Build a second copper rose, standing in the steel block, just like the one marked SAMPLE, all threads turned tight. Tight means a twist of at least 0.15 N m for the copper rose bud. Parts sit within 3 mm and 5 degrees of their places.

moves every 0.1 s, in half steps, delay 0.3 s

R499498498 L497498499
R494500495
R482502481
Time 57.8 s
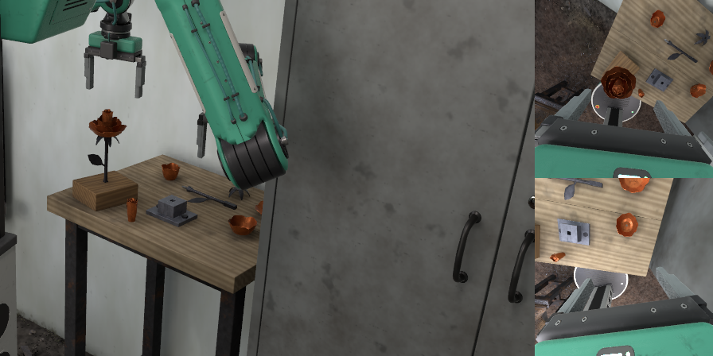C522 R500658651500600500596500473110e509618559 L430642698499600500596501473110e337588694

R460506457499500498500 L498498497
R440508434
R425506416499498498500
R417500409
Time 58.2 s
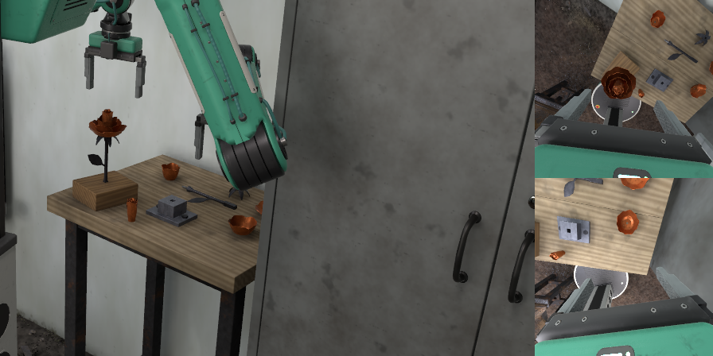C522 R499659650500600500596500473110e509618558 L430642698499600500596501473110e337588694

R420494412500500500500
R433488425501502502500
R451488444
R471492469
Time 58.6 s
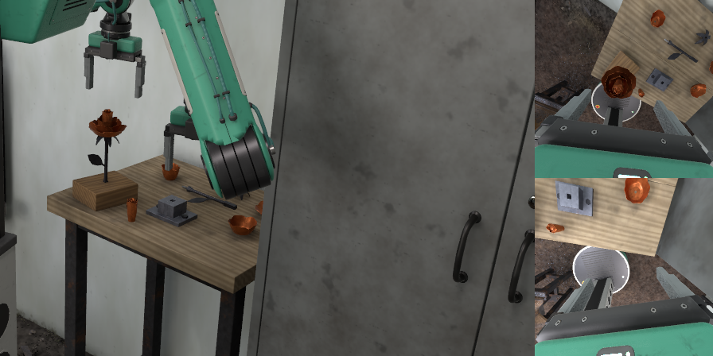C522 R484660634501600499597499474110e503617544 L430642698499600500596501473110e337588694

hold
hold
R500498500
hold
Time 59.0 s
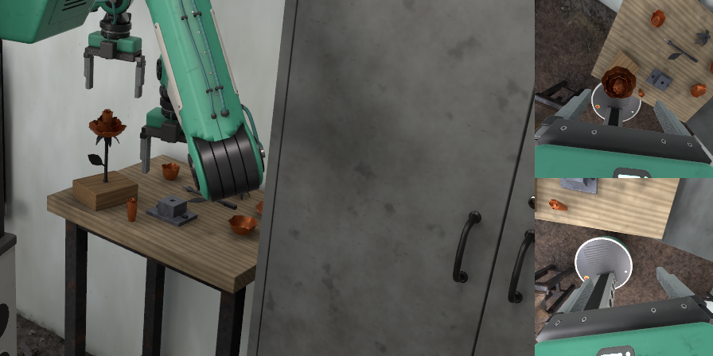C522 R474658622501600500596499473110e499613533 L430642698499600500596501473110e337588694

hold
hold
R498498497
R497498495
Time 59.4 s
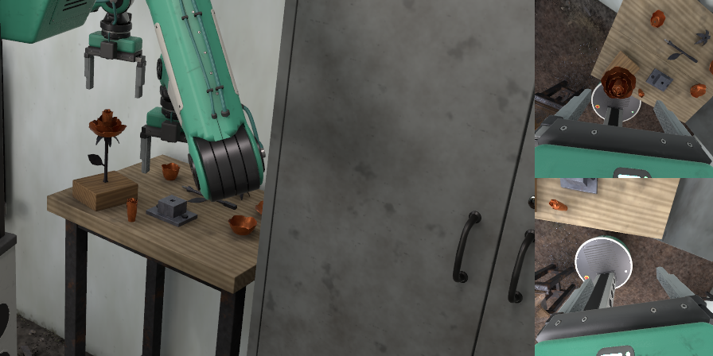C522 R474658622500600500596500473110e499614533 L430642698499600500596501473110e337588694

hold
hold
hold
B500500498
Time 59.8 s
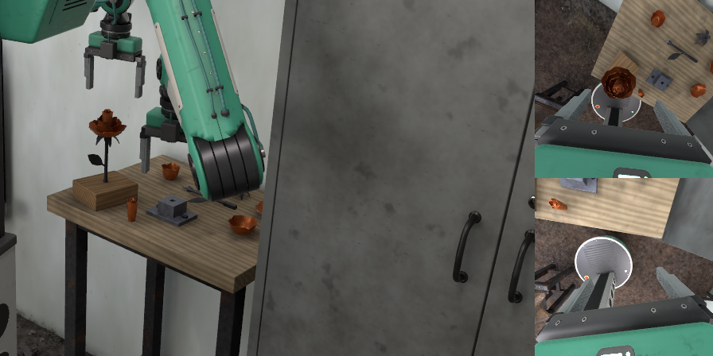C522 R474658622501600500596499473110e499613533 L430642698499600500596501473110e337588694

B500500490
B500500477
R499498498 B500500463
B500500451
B500500441
B500500431
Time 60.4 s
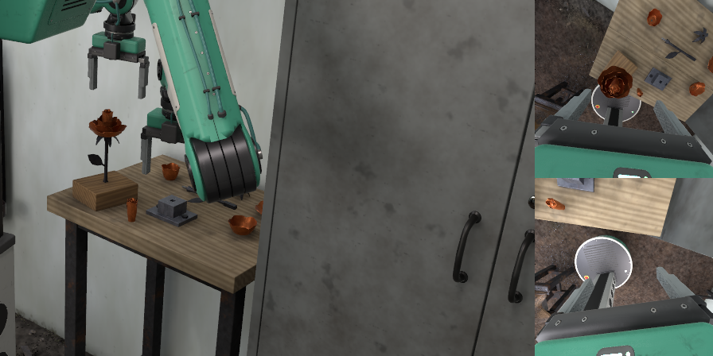C522 R475658619501600500596499470110e498613529 L433642697499600500596501471110e341588696

B500500426
B500500422
B500500420
B500500423
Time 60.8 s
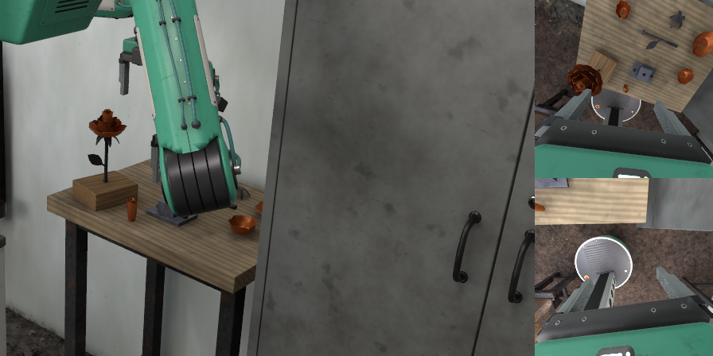C522 R481658606500600500589499455110e488613514 L453642689499600500589501455110e361588703

B500500427
B500500435
B500500443
B500500455
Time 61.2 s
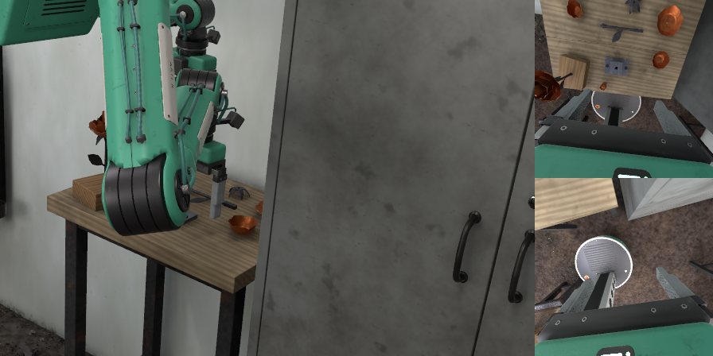C522 R485658589500600500579500438110e472613495 L474642676499600500579501438110e390588708

B500500468
B500500481
hold
hold
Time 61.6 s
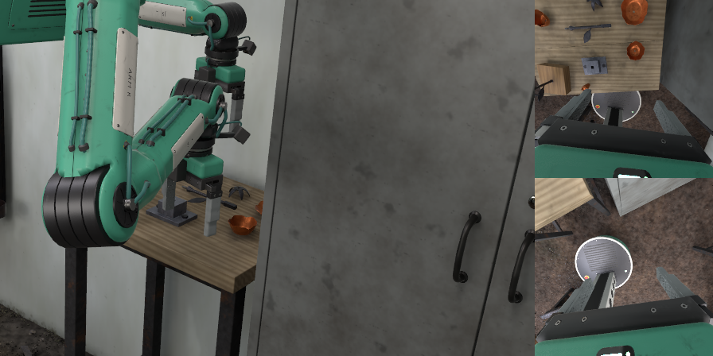C522 R485658572500600500565500424110e457613484 L491642660499600500566501424110e412588708

hold
hold
hold
hold
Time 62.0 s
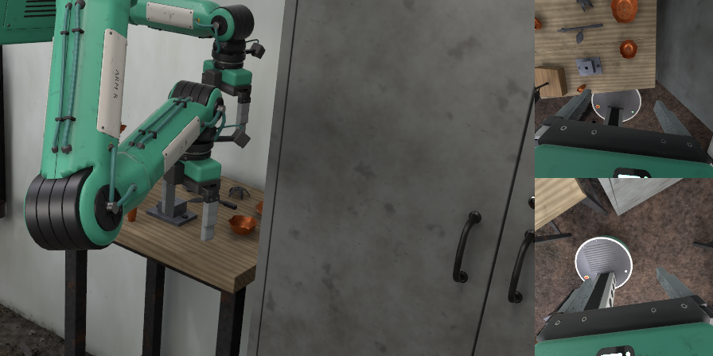C522 R485658569500600500563500422110e454613482 L494642657499600500563501422110e416588707

R497504499 L497504499
R497516499e501518502 L497516499e502516499
R497530499e502534503 L497530499e502532499
R497540499e502546503 L497540499e502544499
R498548501e501546502 L498548501e500544500
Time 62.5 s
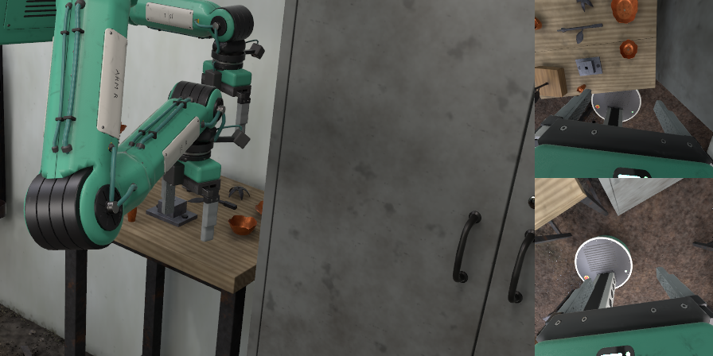C522 R485659569500600500563499422110e454613482 L494643657499600500563501422110e416588707

R498554501e499546503 L498552501e499546498
R497548499e501544502 L497548499e499546498
R497540499e501542502 L497540499e502542499
R497538499e501544502 L497538499e503540501
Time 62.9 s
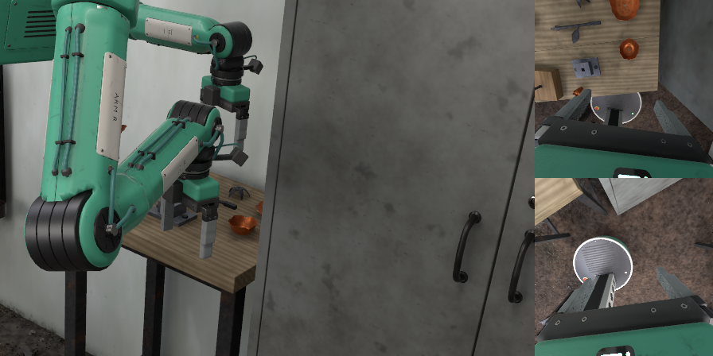C522 R485668569500600500563499422110e454621482 L494652657499600500563501422110e416596707

R497540499e501546502 L497540499e503542501
R497540499e501546502 L497540499e502544499
R497542499e501544502 L497540499e500544500
R497540499e501544502 L498540501e500542500
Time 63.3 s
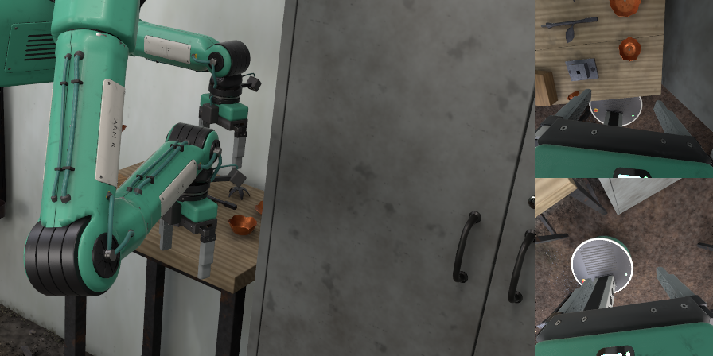C522 R485678569500600500563499422110e453630482 L494661657499600500563501422110e416605707

R497542499e501544502 L497542499e502544499
R500540500e502544503 L497542499e502542499
R500542500e502544503 L497540499e502542499
R497540499e501544502 L498540501e502542499
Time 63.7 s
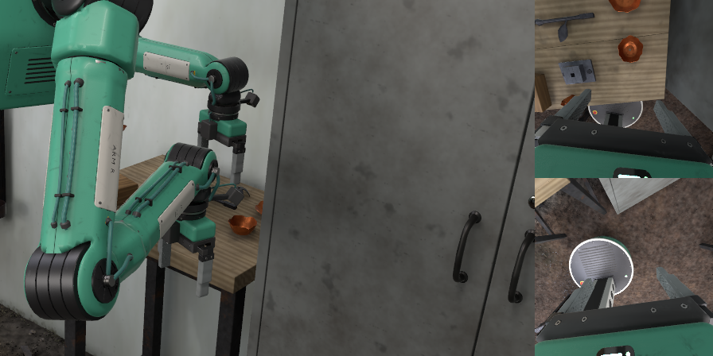C522 R485686569500600500563499422110e453639482 L494670657499600500563501422110e416614707

R497536499e503544501 L498536501e503540501
R497526499e504544502 L497526499e504538502
R498514501e504528502 L497512499
hold
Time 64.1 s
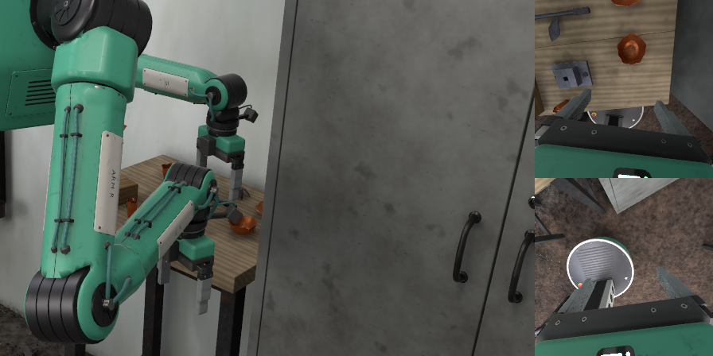C522 R485694569500600500563500422110e453648482 L494678657499600500563501422110e416623707

hold
hold
hold
hold
